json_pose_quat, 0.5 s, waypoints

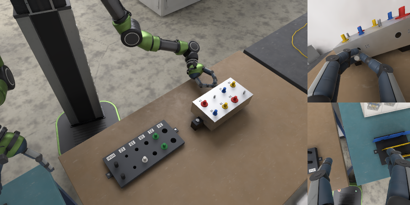R 645 -136 204, 53 2 -85, 14 -99 6, 126, tips 0 -75 146, 12 74 147, -12 74 147. L 384 681 62, 94 34 -2, 28 -83 -47, 1, tips 0 10 145, 12 -8 146, -12 -9 147. Base. Camera 1017 153 896, -58 20 -79, 33 94 0
{"right": {"position": [0.645, -0.136, 0.204], "rotation": [0.012, 0.958, 0.075, 0.276], "gripper": 0.126, "thumb": [0.000, -0.075, 0.146], "index": [0.012, 0.074, 0.147], "middle": [-0.012, 0.074, 0.147]}, "left": {"position": [0.384, 0.681, 0.062], "rotation": [0.282, -0.714, 0.053, -0.639], "gripper": 0.001, "thumb": [0.000, 0.010, 0.145], "index": [0.012, -0.008, 0.146], "middle": [-0.012, -0.009, 0.147]}, "base": [0.000, 0.000, 0.000]}

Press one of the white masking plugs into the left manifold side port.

{"left": {"position": [0.401, 0.687, 0.062], "rotation": [0.286, -0.713, 0.051, -0.638], "gripper": 0.000, "thumb": [0.000, 0.005, 0.142], "index": [0.012, -0.004, 0.145], "middle": [-0.012, -0.004, 0.145]}}
